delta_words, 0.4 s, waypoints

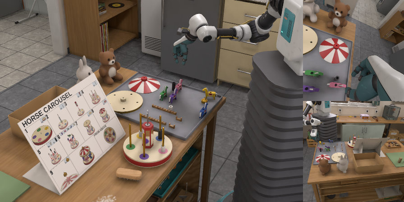R 140 894 1770, 1 98 -21, -63 17 76, 18, tips 15 24 124, 15 69 125, 6 44 74, -10 40 66, -21 39 60. Base. Camera 1860, 0 54 84, 100 0 0

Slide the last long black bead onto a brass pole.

R left 8 down 19 near 2 tipnear 3 ccw 24 tipright 11 close 1t500500500i500500500m500500500r500500500l500500500 B500500500
